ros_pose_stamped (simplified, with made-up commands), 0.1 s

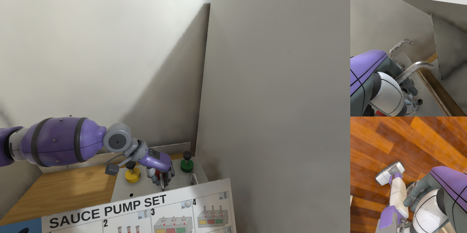R -29 -214 472, 75 43 -51, -60 12 -79, 30, tips 15 25 124, 21 69 125, 4 69 126, -12 70 122. L 431 116 940, 1 -3 -100, -29 96 -3, 8, tips 15 -34 124, 23 -56 125, 7 -59 126, -10 -43 56. Base. Camera 181 18 1331, 88 17 -45, 20 -98 0
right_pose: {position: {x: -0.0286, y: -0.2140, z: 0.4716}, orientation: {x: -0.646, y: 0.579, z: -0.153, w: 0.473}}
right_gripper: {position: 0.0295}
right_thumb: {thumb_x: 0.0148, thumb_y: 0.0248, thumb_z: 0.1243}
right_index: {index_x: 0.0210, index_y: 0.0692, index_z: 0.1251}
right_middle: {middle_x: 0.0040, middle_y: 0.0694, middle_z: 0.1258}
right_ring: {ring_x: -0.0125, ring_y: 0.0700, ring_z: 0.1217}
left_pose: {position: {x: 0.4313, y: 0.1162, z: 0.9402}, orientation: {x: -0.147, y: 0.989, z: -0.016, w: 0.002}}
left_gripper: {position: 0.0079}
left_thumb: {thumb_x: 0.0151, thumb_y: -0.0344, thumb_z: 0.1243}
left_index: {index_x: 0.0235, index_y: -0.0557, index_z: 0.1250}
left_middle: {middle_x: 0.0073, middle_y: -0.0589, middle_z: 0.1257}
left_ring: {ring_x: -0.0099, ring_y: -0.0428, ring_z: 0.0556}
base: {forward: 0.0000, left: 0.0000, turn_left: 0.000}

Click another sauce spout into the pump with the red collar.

right_pose: {position: {x: -0.0286, y: -0.2142, z: 0.4714}, orientation: {x: -0.646, y: 0.579, z: -0.153, w: 0.473}}
right_gripper: {position: 0.0296}
right_thumb: {thumb_x: 0.0146, thumb_y: 0.0245, thumb_z: 0.1243}
right_index: {index_x: 0.0210, index_y: 0.0691, index_z: 0.1248}
right_ring: {ring_x: -0.0125, ring_y: 0.0703, ring_z: 0.1218}
left_pose: {position: {x: 0.4303, y: 0.1160, z: 0.9402}, orientation: {x: -0.147, y: 0.989, z: -0.016, w: 0.002}}
left_gripper: {position: 0.0000}
left_thumb: {thumb_x: 0.0165, thumb_y: -0.0604, thumb_z: 0.1133}
left_index: {index_x: 0.0207, index_y: -0.0448, index_z: 0.1208}
left_middle: {middle_x: 0.0056, middle_y: -0.0433, middle_z: 0.1176}
